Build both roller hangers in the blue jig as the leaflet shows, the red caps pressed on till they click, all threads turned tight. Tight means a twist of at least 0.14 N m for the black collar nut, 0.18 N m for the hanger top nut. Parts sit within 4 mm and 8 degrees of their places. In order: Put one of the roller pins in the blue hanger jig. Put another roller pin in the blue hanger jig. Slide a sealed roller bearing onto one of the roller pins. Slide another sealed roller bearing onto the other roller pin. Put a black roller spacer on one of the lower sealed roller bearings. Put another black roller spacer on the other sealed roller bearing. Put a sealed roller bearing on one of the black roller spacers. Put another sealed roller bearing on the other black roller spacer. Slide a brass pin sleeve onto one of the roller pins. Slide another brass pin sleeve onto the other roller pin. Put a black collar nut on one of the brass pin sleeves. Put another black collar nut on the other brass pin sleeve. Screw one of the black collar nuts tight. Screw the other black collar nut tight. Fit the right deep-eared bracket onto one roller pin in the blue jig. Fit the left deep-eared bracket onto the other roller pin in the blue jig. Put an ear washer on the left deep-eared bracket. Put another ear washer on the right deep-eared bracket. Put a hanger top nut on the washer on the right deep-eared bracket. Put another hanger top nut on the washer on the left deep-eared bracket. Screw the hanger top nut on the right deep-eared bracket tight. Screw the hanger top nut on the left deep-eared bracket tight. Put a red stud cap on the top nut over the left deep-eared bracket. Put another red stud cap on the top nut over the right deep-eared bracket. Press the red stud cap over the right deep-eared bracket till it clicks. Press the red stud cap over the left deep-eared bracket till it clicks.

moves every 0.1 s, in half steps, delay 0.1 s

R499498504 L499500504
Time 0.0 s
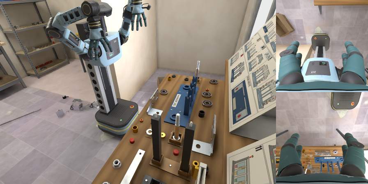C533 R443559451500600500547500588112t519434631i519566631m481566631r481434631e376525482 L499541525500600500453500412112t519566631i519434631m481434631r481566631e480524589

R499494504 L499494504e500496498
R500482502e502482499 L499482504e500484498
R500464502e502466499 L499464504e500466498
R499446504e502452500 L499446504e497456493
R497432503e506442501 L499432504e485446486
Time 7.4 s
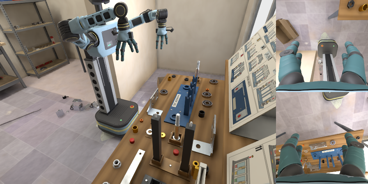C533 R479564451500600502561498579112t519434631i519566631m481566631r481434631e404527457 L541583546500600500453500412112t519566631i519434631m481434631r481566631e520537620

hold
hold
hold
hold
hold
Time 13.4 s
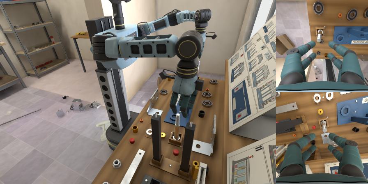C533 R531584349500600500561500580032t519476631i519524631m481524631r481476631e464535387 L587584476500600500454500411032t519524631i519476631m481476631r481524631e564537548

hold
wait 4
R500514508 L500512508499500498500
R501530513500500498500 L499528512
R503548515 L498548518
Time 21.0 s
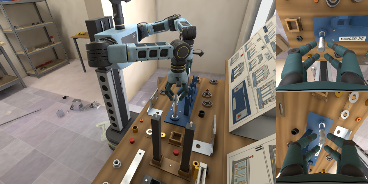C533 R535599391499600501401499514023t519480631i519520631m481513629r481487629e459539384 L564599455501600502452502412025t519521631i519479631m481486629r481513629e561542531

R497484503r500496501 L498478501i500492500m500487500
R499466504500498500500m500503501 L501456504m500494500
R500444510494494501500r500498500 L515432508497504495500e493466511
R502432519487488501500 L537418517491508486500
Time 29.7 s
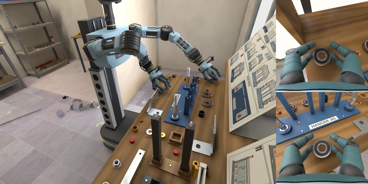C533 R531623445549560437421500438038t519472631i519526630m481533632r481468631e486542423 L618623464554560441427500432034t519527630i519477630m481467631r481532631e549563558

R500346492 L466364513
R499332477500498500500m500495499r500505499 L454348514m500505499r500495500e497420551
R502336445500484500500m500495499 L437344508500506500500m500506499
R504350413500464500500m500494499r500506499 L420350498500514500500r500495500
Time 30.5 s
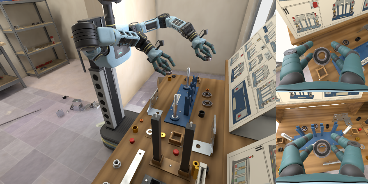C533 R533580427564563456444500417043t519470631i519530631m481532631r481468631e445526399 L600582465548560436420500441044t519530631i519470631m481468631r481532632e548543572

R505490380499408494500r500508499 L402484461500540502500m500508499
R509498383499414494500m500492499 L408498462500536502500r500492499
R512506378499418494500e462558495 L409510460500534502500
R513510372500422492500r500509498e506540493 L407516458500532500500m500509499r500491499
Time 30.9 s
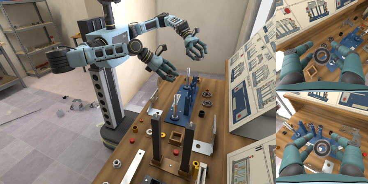C533 R534579405577563501500501400043t519470631i519530631m481532631r481468631e416544391 L582578457531560426408500462044t519530631i519470631m481468631r481532632e548542573

R513518392500434492500m500491499e533530491 L422526465500528500500m500509498
R510526422500450492500e545516492 L442534476500520500500r500491498
R506524458499468494500r500509498 L464532488500512502500m500510498r500490498
Rm500490498
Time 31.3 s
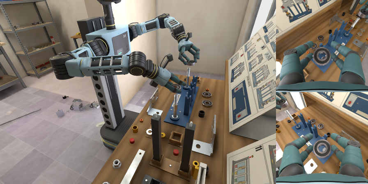C533 R535582389574561526532501405043t519470631i519530631m481532631r481469631e419550390 L570581451521561423403500474044t519530631i519470631m481468631r481532632e548543570

Rm500489498r500510498
L497500503500502500500r500489498
Rm500489498 Lm500511498
R500498502m500488498
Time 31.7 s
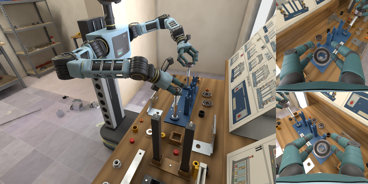C533 R535584387573560531539500408043t519470631i519530631m481532631r481469631e421550390 L568584451518560422403500477044t519530631i519470631m481468631r481532631e549545570

Rr500511499 Lr500488498
Lm500512498
L497498503r500488497
Rm500487497
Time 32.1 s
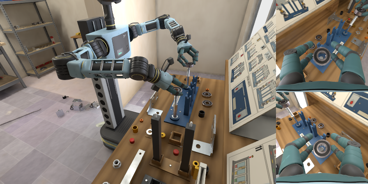C533 R535584386573560531539500408043t519470631i519530631m481532631r481468631e421550390 L568584451518561423403500477044t519530631i519470631m481468631r481532631e549545570

Rr500512498 Lm500513498r500487497
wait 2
Rm500487497r500513497 Lm500514497
R499496506 L499498506r500487497
Rm500486498r500514497 L501498506r500486497
R499496506 Lm500515497
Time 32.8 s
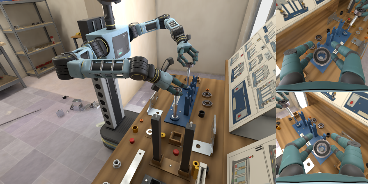C533 R535584386573560531539500408043t519470631i519530631m481531631r481468632e421550390 L568584451518561423403500477044t519530631i519470631m481468631r481531631e549545570

hold
hold
R501508504r500515496 L499508506r500485497
R503518507m500485497 L498518508m500516496e500500500
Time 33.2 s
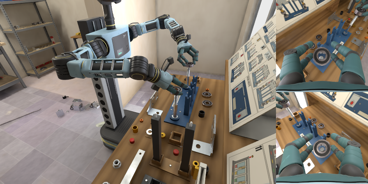C533 R536584387573560531539500408043t519470631i519530631m481531631r481468631e421550390 L568584451518561422403500477044t519530631i519470631m481468631r481531631e549545570

R503524507 L500526508
R501526504 L499526504
R499534504r500515497 L499536504r500484497
R500544502m500484496r500516497 L498546501m500517496
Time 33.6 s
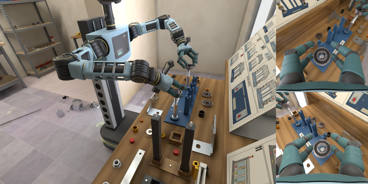C533 R536587387573560531539500408043t519470631i519530631m481531631r481469631e421551390 L569588452518561423403500477044t519530631i519470631m481469631r481531631e549545570

R498558501 L497558503
R498566501 L497566503
R497572503m500484496 L499570504r500483497
R499572504m500483496r500517497 L499572504
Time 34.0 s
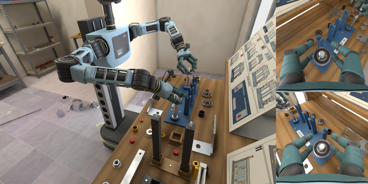C533 R536598387573560531539500408043t519470631i519530631m481531631r481469631e422553390 L569598452518561423403500477044t519530631i519470631m481469631r481532631e549549569

R499574504 L499574504m500518496
R499574504 L497574503r500482497
R498574501r500518496 L498574501
R498570501 L498572501
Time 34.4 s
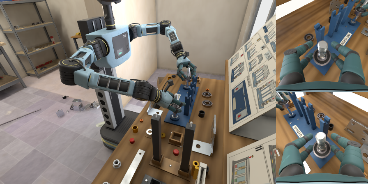C533 R536609387573560531539500408043t519470631i519530631m481531631r481468631e424556389 L569608452518561422403500477044t519530631i519470631m481469631r481532631e550555568

R497560503 L497560503r500481496e499534485
R499546504r500519496 L497546503m500519496e499522494
R499526504m500482496e510506500 L499526504e500514492
Re506502499 Lr500481495e499510494
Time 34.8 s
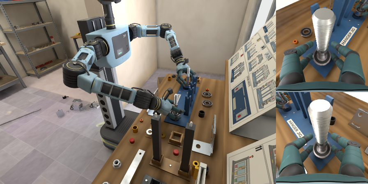C533 R536619387573560531539500408043t519470631i519530631m481531631r481469631e426559389 L569619452518561423403500477044t519530631i519470631m481469631r481531632e550561567

hold
Rm500482495 L497500503r500480495
Rr500519495 Lm500520496
R500498502m500481495r500520495
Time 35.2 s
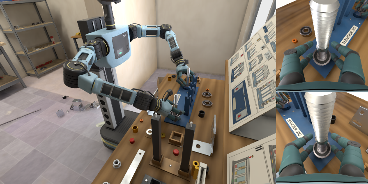C533 R536621387573560531539500408043t519470631i519530631m481531631r481469631e427559389 L569621452518561423403500477044t519530631i519470631m481469631r481531632e550562567

Lm500520495
Rt500491500i500509500m500490497r500511497 Lt500508500i500491500m500511497r500489497
Rm500492498r500509498 Lm500510497r500490497
Rt500493500m500493498r500508498 Lm500509498r500492497
Rm500494498r500507498 Lm500508498r500493497
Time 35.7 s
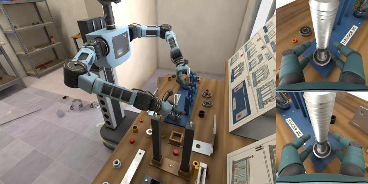C533 R536621387573560531539500408058t519463631i519536631m481532631r481468631e427559389 L569621452518561423403500477057t519537631i519464631m481468631r481532631e550563567

Rm500495499r500506499 Lt500501500m500506499r500494498
Rm500496499r500504499 Lm500505499r500495499
Rm500497500r500503499 Lm500504499r500496499
Rm500498500r500502499 Lm500503499r500497500
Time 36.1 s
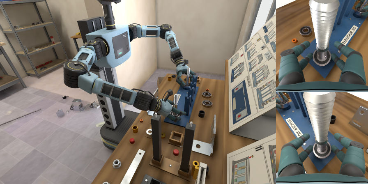C533 R536621387573560531539500408061t519461631i519538631m481532630r481468631e427559389 L569621452518561423403500477060t519538631i519462631m481468631r481532630e550563567

Rm500499500r500501500 Lm500502499r500499500
Rm500500501r500500501 Lm500501500r500500501
Rm500501500r500499500 Lm500499500r500500501
Rm500502500r500498500 Lm500498500r500501500
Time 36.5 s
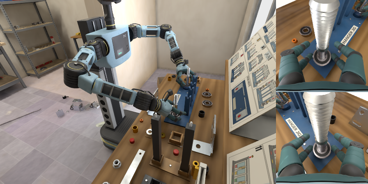C533 R536621387573560531539500408061t519461631i519538631m481533631r481467631e427559389 L569621452518561423403500477060t519538631i519462631m481467630r481533630e550563567

R490488500m500503500r500497500 L498494508m500498500r500502500
R477472493m500504500r500496500 L497486514m500496500r500503500
R462446487r500496500 L492474525r500504500
R453422483m500503500 L489460537m500496500
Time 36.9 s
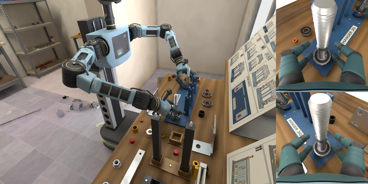C533 R534619386573560531539500408061t519461631i519538631m481536631r481464631e425559389 L569620453518561423403500477060t519538631i519462631m481464630r481535631e550562567

R456394486500504500500 L486450544e496466542
R469370493498510501500 L487442546502498500500
R483372502496530509500 L486440552508496502500
R491400510494558519500 L485442558514494503500
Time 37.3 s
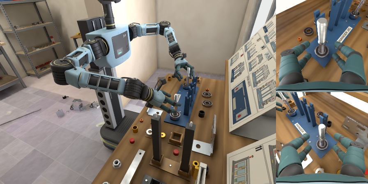C533 R528602384574561528536500407061t519461631i519538631m481538631r481462631e416555390 L567612459519561423403500476060t519538631i519462631m481462630r481538631e549558574

R497428514494584525500 L481444565519494505500
R501444515495606530500 L474444576525490508500
R504450511497622530500 L470444585532488512500
R506452508501632529500e608440494 L470446594538486513500
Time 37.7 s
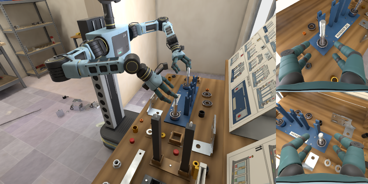C533 R527592385570572500500500400061t519461631i519539631m481538631r481462631e412552391 L564604469520568429404500473060t519538631i519462631m481462630r481538631e547550582

R507454506506638526500e634424504 L469448600543484516500e477450536
R507456506513638524500 L466450601545484519500e477452528
R503458507518638519500 L466450601547482519500e479452520
R501462506525636514500 L466450601548482521500
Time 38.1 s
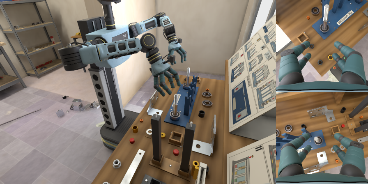C533 R528585385541582461433499426061t519461631i519539631m481538631r481462631e430542391 L560596484520583447407500465060t519538631i519462631m481462630r481538631e543543589

R498466508531634507500 L466452601548482523500
R496468507535632500500 L469452600546482523500
R494470509535632492500 L469452600544482523500
R487478511535630481500 L469454598540484522500
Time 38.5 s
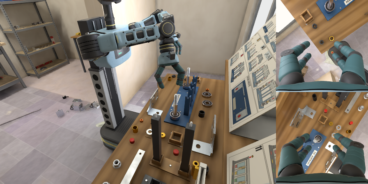C533 R527579386505591459400502492061t519461631i519539631m481538631r481462631e449535396 L555588501514595472411500455060t519538631i519462631m481462630r481538631e540537593

R479488512533630475500e509500504 L470456594536484521500
R475498513528628466500 L472462584529488517500
R471510512525626461500 L477466573522490513500
R475522511521620455500 L481474555516494510500
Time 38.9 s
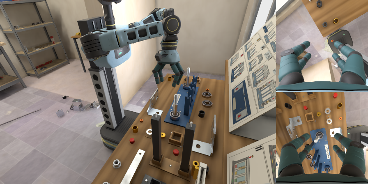C533 R524577388495598480428510569061t519461631i519539631m481538631r481462631e452535397 L550581518504600493415500447060t519538631i519462631m481462630r481538631e537535597

R480530508515612454500 L486482542511496507500
R487530505509592461500 L492488525507498504500
R491524504505568470500
R495516503504542482500
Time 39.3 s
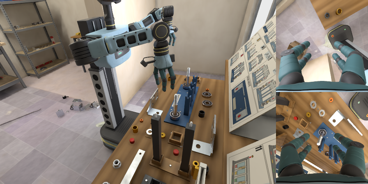C533 R521581389508599487477515596061t519461631i519539631m481538631r481462631e442539393 L548578525501600499416500445060t519538631i519462631m481462630r481538631e535535600

R497508503502520490500
hold
R498500501 L498500501
hold
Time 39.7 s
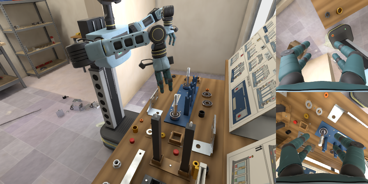C533 R521583390513598486496515599061t519461631i519539631m481538631r481462631e438540392 L548578525500600500416500445060t519538631i519462631m481462630r481538631e535535600

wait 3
R498500500 L498500500
hold
hold
R498500500
hold
hold
B503499500
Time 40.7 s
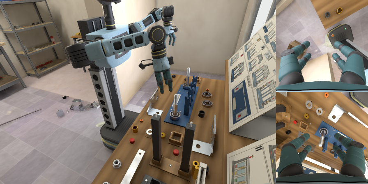C533 R521584389513598486496515599061t519461631i519539631m481538631r481462631e438540392 L548578525500600500416500445060t519538631i519462631m481462630r481538631e536535600

B513495500
B525489499
B536485499
B543482499
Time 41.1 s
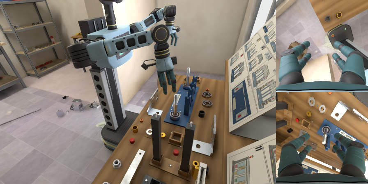C533 R524583386514598485496515599061t519461631i519539631m481538631r481462631e442540388 L551578522501600499416500445060t519538631i519462631m481462630r481538631e540535595

B545481499
B542483499
B535486499
B523490499
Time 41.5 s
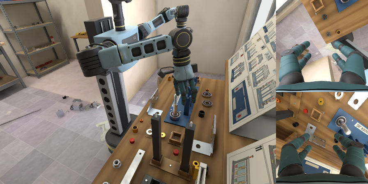C533 R538584368513598486496514599061t519461631i519539631m481538631r481462631e455541372 L566578504500600500416500445060t519538631i519462631m481462630r481538631e553535579

B510496500
hold
hold
hold
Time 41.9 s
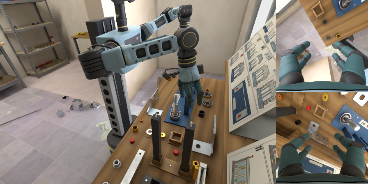C533 R542583364513598486496515599061t519461631i519539631m481538631r481462631e459540367 L569578500501600500416500445060t519538631i519462631m481462630r481538631e557535575

hold
hold
hold
hold
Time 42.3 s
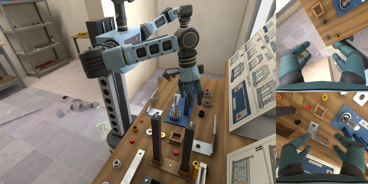C533 R542584364513598486496515599061t519461631i519539631m481538631r481462631e459540367 L570578499500600500416500445060t519538631i519462631m481462630r481538631e558535574

hold
hold
hold
R499516487t500505500i500495500m500495500r500505500
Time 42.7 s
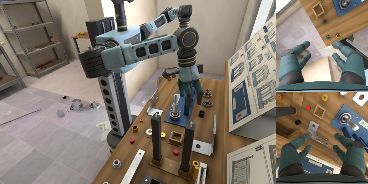C533 R542584364513598486496515599061t519461631i519539631m481538631r481462631e459540367 L570578500500600500416500445060t519538631i519462631m481462630r481538631e558535574

R499538471t500511500i500489500m500490500
R500568447t500505500i500495500m500495500r500505500
R501592424t500505500i500495500m500495500r500505500
R507614407t500503500i500496500m500496500r500505500
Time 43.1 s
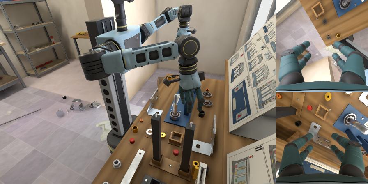C533 R542591359513598486496514599047t519469631i519532631m481532631r481466631e459542367 L570578500500600500416500445060t519538631i519462631m481462630r481538631e558535574

R511624398r500505500
R520622398t500503500i500495500m500495500r500505500
R526612403t500508498i500488498m500488498r500512498
R528590422t500500499i500500501m500499500r500501500
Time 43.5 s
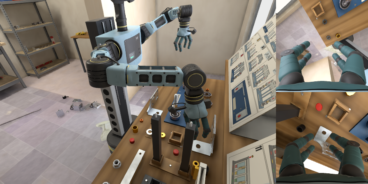C533 R544608344513598487496514599040t519472631i519528631m481528631r481471631e462549366 L570578499500600500416500445060t519538631i519462631m481462630r481538631e558535574

R524566442t500498500i500503500m500502500
R516538467t500496501m500505501
hold
Ri500501500
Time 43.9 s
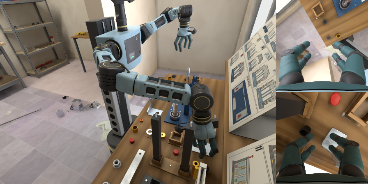C533 R548621333513598487496514599039t519472631i519528631m481527631r481473631e470554368 L570578499500600500416500445060t519538631i519462631m481462630r481538631e558535574

hold
hold
Rt500491500i500492500m500492500r500490500
Rt500479500i500488499m500488499r500483501
Rt500481500i500484496m500484496r500483500
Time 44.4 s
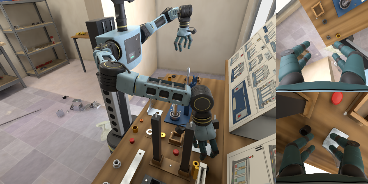C533 R549621333513598486496515599040t519470631i519527631m481526631r481471631e471555368 L570578499500600500416500445060t519538631i519462631m481462630r481538631e558535574

Ri500484495m500484495r500486500
Ri500485494m500485494
Ri500485493m500485493
Ri500486492m500486492
